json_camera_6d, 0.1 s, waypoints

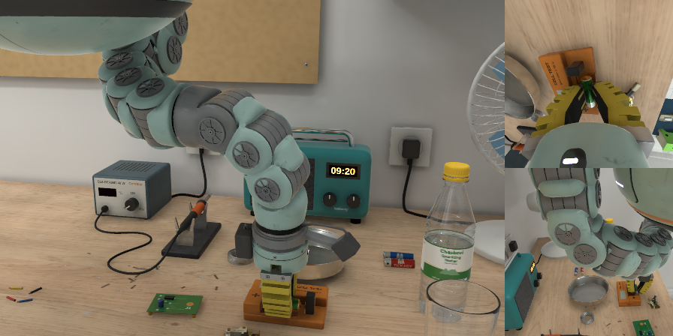R 39 174 695, 4 89 46, -21 46 -86, 10. Camera 393, 0 -96 -27
{"arm": {"position": [0.039, 0.174, 0.695], "rotation": [0.976, 0.066, -0.208, -0.215, 0.456, -0.864], "gripper": 0.010}}

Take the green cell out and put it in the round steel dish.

{"arm": {"position": [0.039, 0.153, 0.689], "rotation": [0.976, 0.069, -0.208, -0.216, 0.462, -0.860], "gripper": 0.010}}
